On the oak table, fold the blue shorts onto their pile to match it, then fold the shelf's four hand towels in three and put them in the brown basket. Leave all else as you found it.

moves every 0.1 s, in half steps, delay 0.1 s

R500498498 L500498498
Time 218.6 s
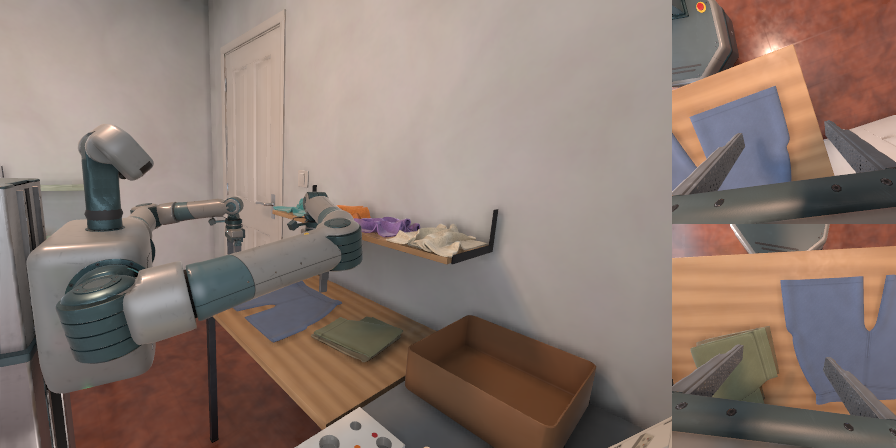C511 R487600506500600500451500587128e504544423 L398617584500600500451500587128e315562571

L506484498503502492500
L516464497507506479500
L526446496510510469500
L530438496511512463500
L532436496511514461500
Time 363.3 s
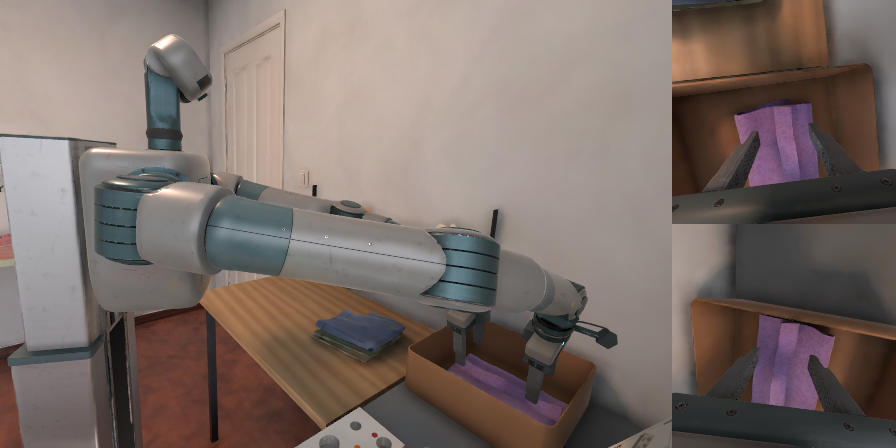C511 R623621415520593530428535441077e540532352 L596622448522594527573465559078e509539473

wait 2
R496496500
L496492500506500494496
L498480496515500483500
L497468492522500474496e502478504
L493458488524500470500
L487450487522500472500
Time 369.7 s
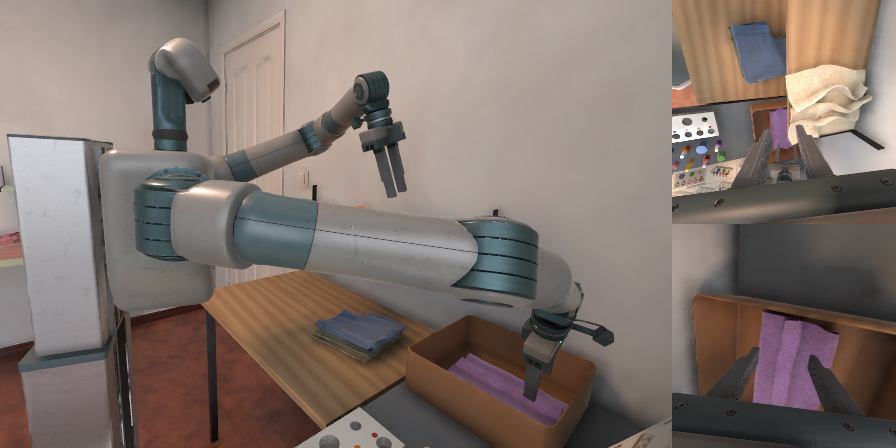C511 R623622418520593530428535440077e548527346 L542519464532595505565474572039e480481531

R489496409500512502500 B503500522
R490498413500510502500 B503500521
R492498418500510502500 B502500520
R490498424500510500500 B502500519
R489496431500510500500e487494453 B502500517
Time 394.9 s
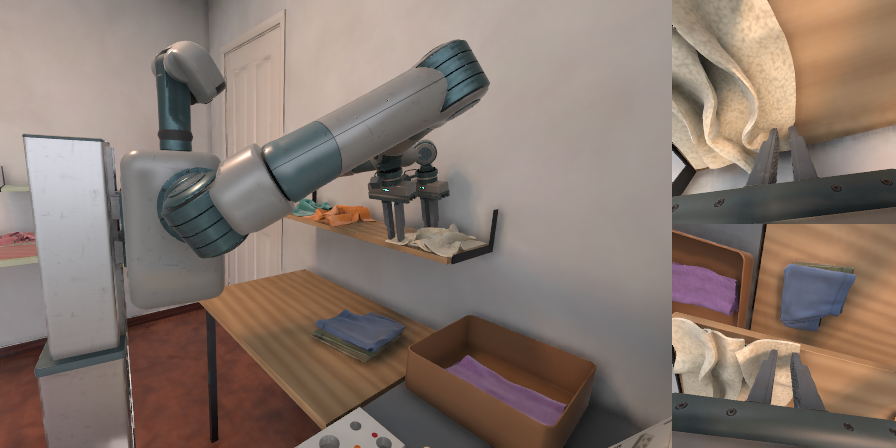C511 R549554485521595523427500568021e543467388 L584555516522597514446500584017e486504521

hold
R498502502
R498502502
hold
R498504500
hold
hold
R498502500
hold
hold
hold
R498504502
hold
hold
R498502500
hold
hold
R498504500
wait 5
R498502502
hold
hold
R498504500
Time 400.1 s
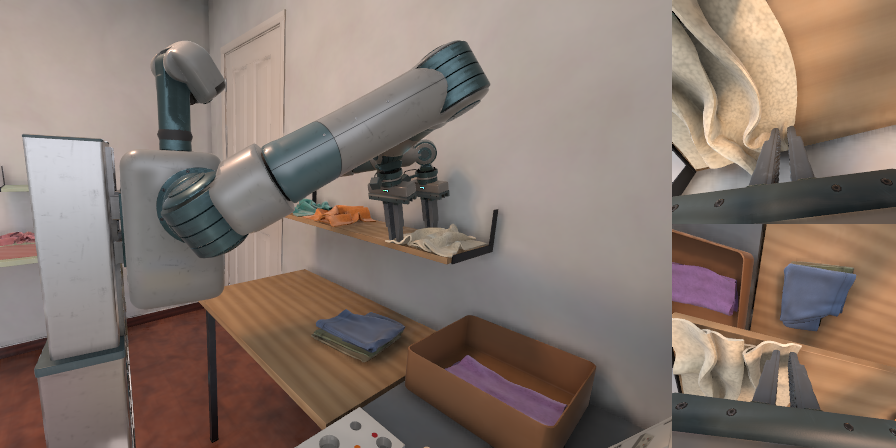C511 R549555485521595523427500568014e543467388 L584555516522597514446500584012e486504521

L496506502500500500497
R498504500500500500497 L496506502500500500497
hold
R498502500500500500497
hold
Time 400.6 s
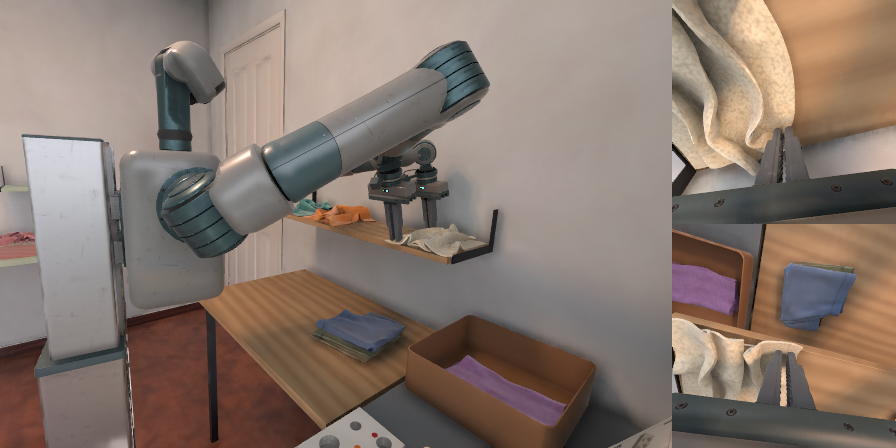C511 R549555485521595523427500568008e543467388 L584555516522596514446500584005e486504521

R498504502500500500507
L496506502500500502496
R498504502500500500497 L496506502500500502497
hold
hold
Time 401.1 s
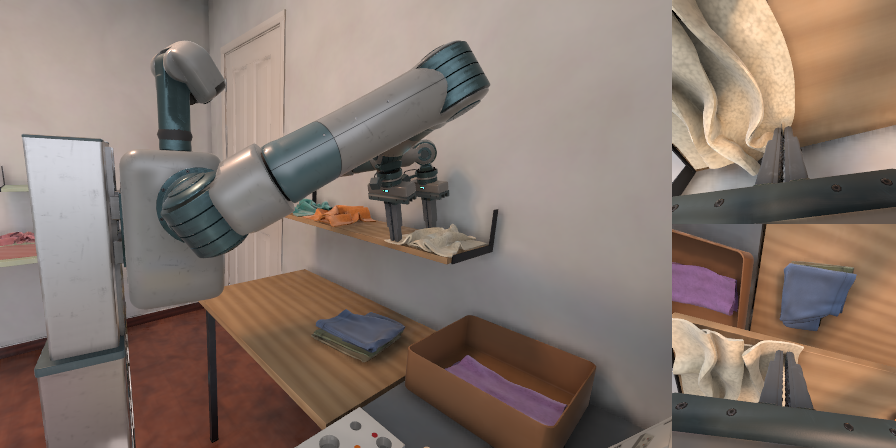C511 R549555485521595523427500568003e543467388 L584555516522597514446500584004e486504521

hold
L496506500500500500504
hold
hold
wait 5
R498496500498500500507
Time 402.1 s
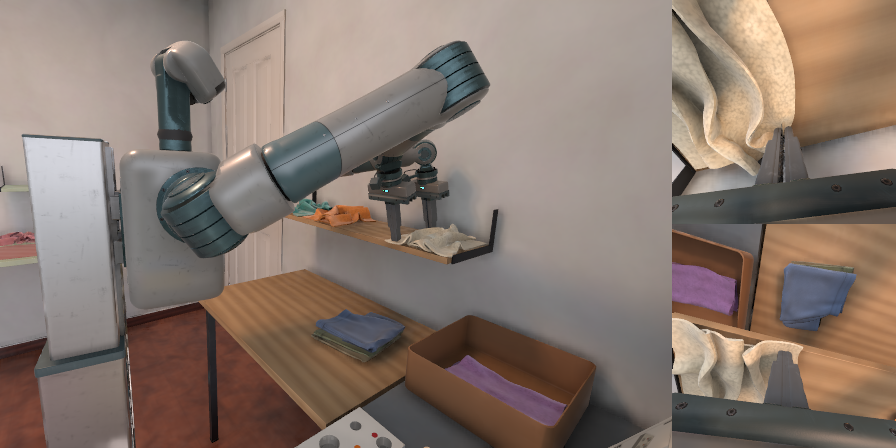C511 R549555485521595523427500568000e543467388 L584555516522597514446500584004e486504521

R498490500496498502517
R498488500494498502500
R500490498494498504515
R500492496492498505500
R500496494492498507510
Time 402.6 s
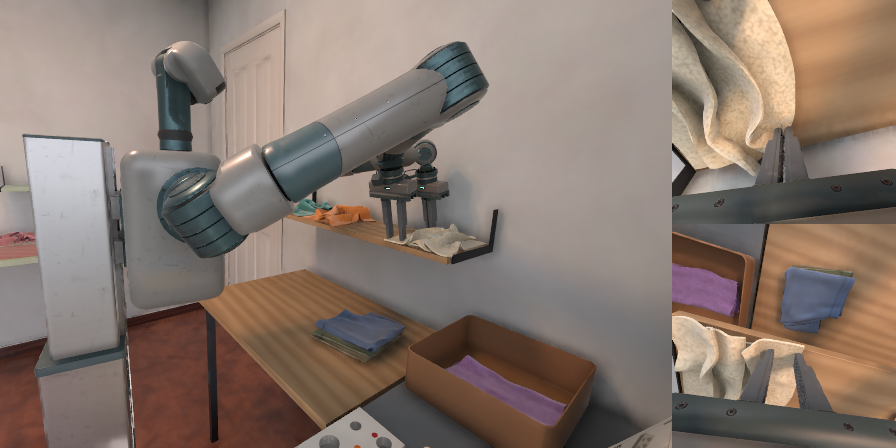C511 R549554485519596521426500567032e543467389 L584555516522597514446500584004e486504521

R500498494492498507500
hold
R500500498496498502500
R498502498
R498502500
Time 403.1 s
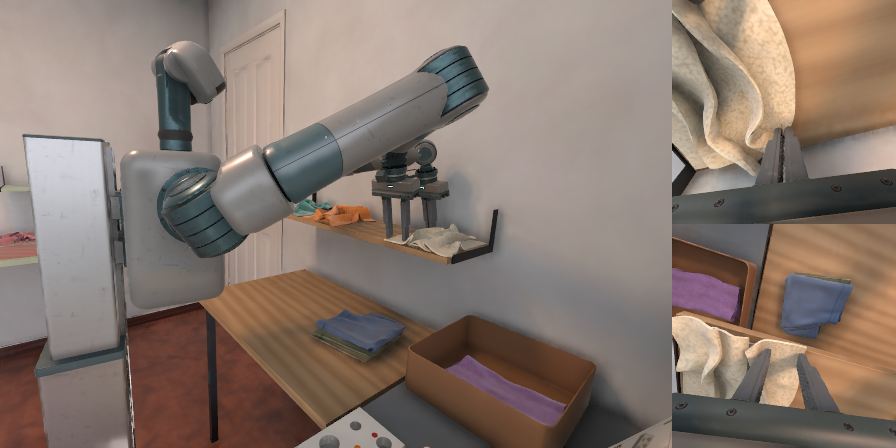C511 R549553484515597517425500566042e544468390 L584555516522597514446500584004e486504521

hold
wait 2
R498502500
R498506500
R498510500
R498508500
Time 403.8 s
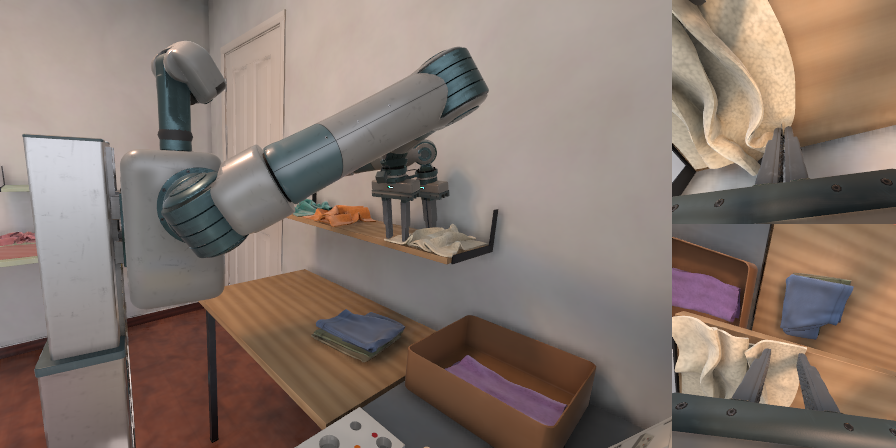C511 R549554484515597517425500566042e544469390 L584555516522597514446500584004e486504521

R498506500
R498504500
R498506500
hold
hold
hold
R498506500
hold
hold
hold
R498506500500500500497
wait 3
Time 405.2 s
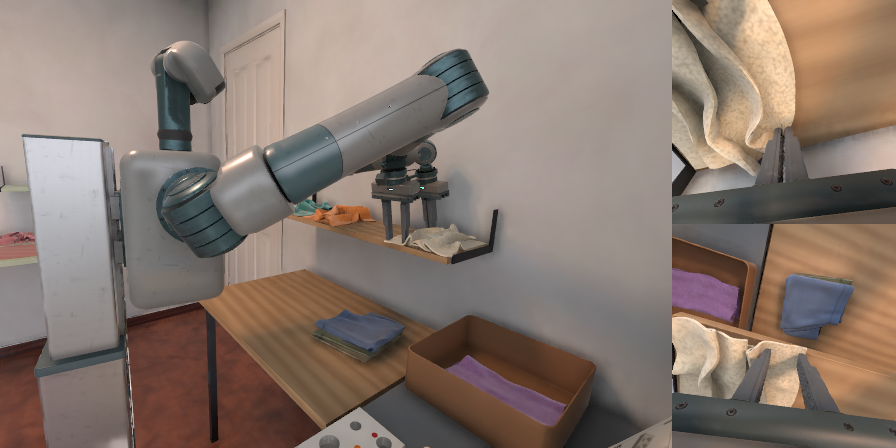C511 R549555484515597517425500566042e544470390 L584555516522597514446500584004e486504521

hold
R498506500500500500497
hold
hold
R498506500500500500497
